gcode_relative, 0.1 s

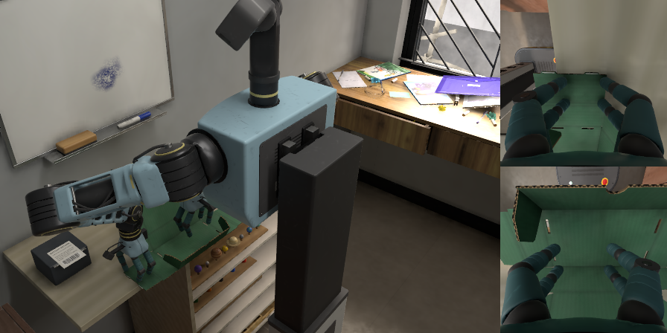R 348 -32 906, 4 0 -100, 1 100 0, 64, tips 19 -40 131, 19 40 131, -19 40 131, -19 -40 131. L 364 189 867, 0 0 -100, 100 0 0, 45, tips 19 30 131, 19 -31 131, -19 -29 131, -19 30 131. Base. Camera -526 713 1865, 55 -63 -55, -76 -65 0

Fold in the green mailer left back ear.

T1 G91 G1 X1.6 Y0.2 Z-8.6 A0.0 B0.0 C0.0 S64.0
T2 G91 G1 X1.2 Y-0.2 Z10.9 A0.0 B0.0 C0.0 S45.2
